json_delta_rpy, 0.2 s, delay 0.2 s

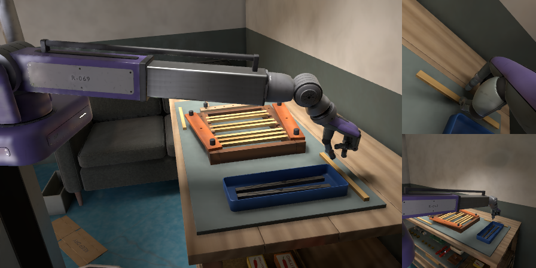R 890 96 68, 0 0 -100, 96 26 0, 3, tips 15 33 122, 15 64 122, 7 36 86, -8 31 78, -18 32 70. Base. Camera 663 -749 521, -16 90 -41, 99 14 -7

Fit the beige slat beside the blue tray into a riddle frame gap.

{"arm": {"thumb": {"thumb_x": -0.1, "thumb_y": 1.1, "thumb_z": 0.5}}}
